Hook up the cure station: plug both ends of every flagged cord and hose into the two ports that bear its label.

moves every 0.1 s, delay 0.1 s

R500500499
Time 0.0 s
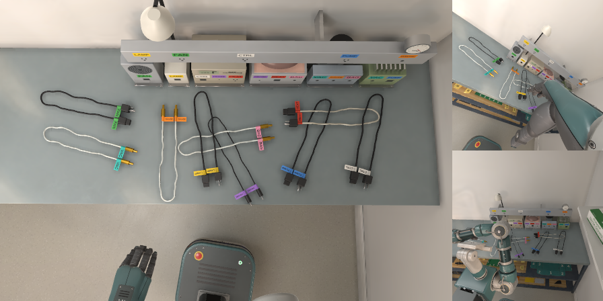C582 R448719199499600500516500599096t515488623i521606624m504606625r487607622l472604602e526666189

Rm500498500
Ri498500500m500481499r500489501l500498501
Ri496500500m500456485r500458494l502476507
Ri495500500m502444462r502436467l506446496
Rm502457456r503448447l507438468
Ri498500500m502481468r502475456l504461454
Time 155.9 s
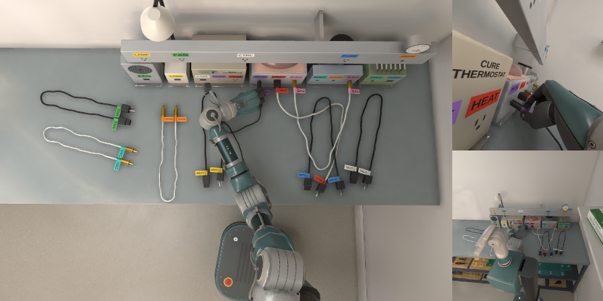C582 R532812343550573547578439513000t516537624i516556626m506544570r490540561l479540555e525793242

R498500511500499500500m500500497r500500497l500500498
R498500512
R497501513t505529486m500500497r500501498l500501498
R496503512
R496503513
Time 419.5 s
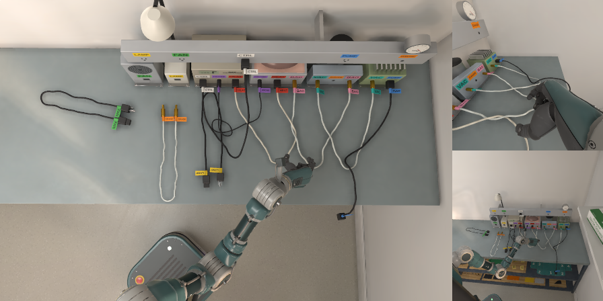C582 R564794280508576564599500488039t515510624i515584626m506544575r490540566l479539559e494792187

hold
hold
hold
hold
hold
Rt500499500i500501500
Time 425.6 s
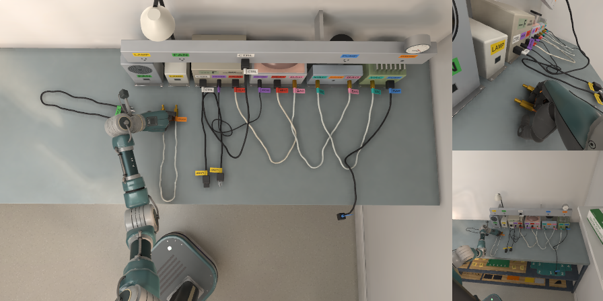C582 R442825324503595531600495505018t517524605i517571608m506544574r490540566l479539560e435787225

hold
Rt500501501i500497500
Rt501504501i501495500
hold
Ri501495500
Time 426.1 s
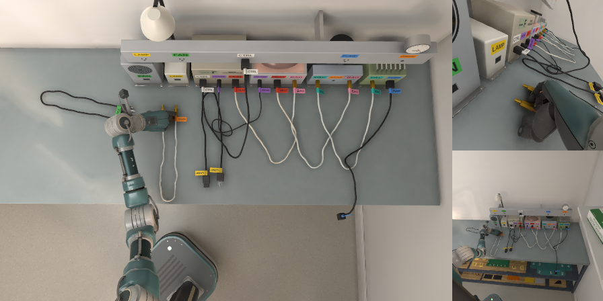C582 R442825324503595531600495505016t517525605i517568608m506544574r490540566l479539560e435787226

Rt500502501i500495500
Rt500502501i499500500
Rt500502501
Rt500503501
Rt500503501
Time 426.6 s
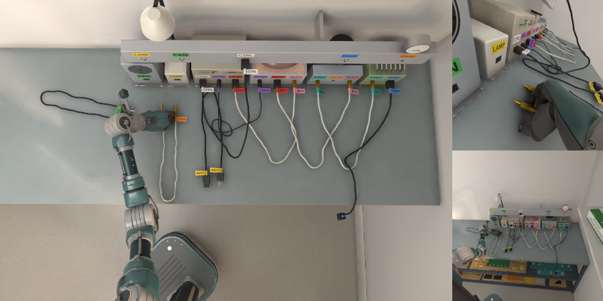C582 R442825324503595531600495505010t518529606i517565608m506544574r490540566l479539560e435787226

Rt499504501
hold
hold
hold
hold
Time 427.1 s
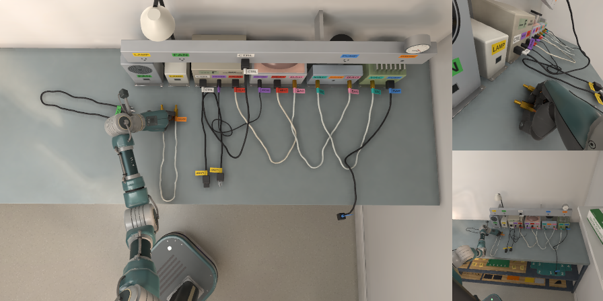C582 R442825324503595531600495505006t518534606i517566608m506544574r490540566l479539560e435787226

Rt499501501
hold
Rt500501499i501496498m500500499r500500499l500500499
Rt501507496i502490495m500500497r500500497l500500498
Rt501513492i503484492l501500497
Rt501514493m500500497r500500497
Ri502487494m500500497r500500497l501501497
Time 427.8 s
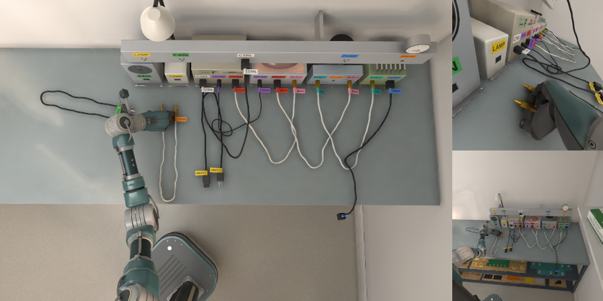C582 R442825324503595531600495505001t518536604i518561606m506544571r490540564l479539558e435787226

R500498497i503486494m500500497r500500497
R501494497t501513493m500500497r500500497l501500498
R501486497503502500500t501511494i502487494m500500497r500500497l500500498
R501477496506504500500t501507496i498491496m500500497l500500498
R502470494510508500500t501504497i497495497m500500497r500501497l500500498
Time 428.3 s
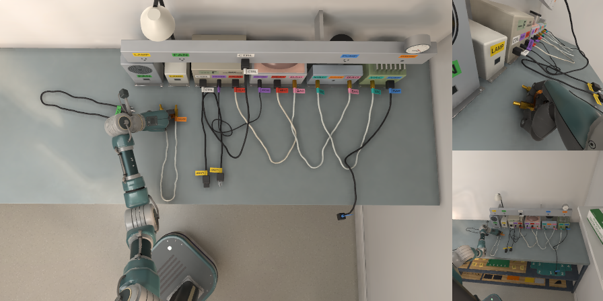C582 R442823324503595532600495504001t518537605i522561607m506544567r490540560l479540554e435787225

R502467493513510500500t501505498m500500497l500501498e500503496
R502471494512509499500m500501498
R502478495510508499500r499501499
R501487497t501507497i501493497l500501499
R500495498r499501499
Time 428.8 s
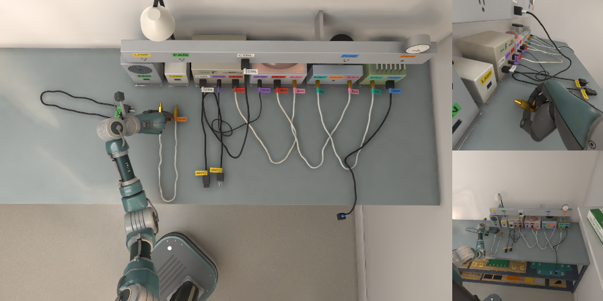C582 R444808322510586549599495488002t518535605i518561607m506545563r490541557l479541552e435789222

Rr500501499
hold
hold
hold
R502488496505504499500
R503475493510508499500
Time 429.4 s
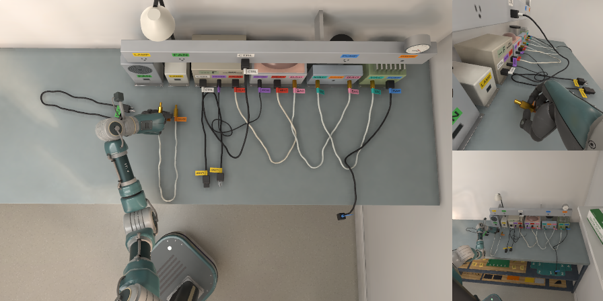C582 R444807322511586551599495486002t518536605i518561607m506545563r490542556l478542551e434789222

R503467490512511498500
R503463489513512497500
R504460488514512496500
R505457487514512496500t501509496i502492496r500501500
R506453484514511496500t501510495i502490495e500496505
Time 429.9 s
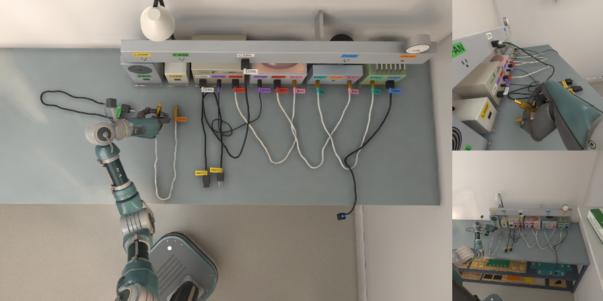C582 R447785317529569567593497463002t518536605i518561607m506545563r490542556l478542551e431789222

R506451482513511495500t501512494i502488494e501496507
R506451481513511494500t501513493i502487493e493495505
R505451481513510494500t502515492i503486492e485493503
R504452481512510494500t502516491i503485492e490492506
R505451481512510494500e495491510
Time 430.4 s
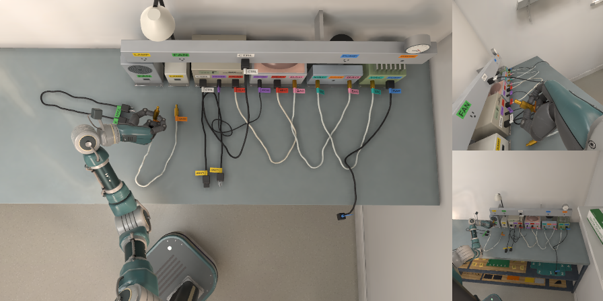C582 R450760308546550573585499448001t518537605i519561607m506545563r490543556l478542551e429787223

R505451482511509493500t502515492e488490508
R505451481510508493500e487489508
R502451481508505495500
R501450481506502496500
R500450481504500496500
